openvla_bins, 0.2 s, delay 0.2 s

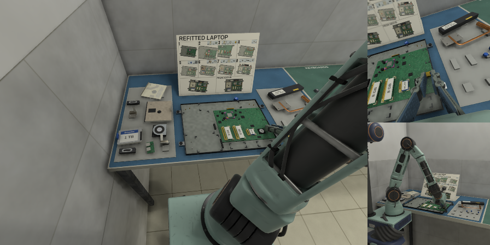R 372 23 632, -7 -11 99, 100 -6 6, 14. Base. Head -6 52. Camera 1399, 0 -62 -79

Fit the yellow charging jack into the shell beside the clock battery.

128 128 128 128 128 128 54 128 128 128 128 128
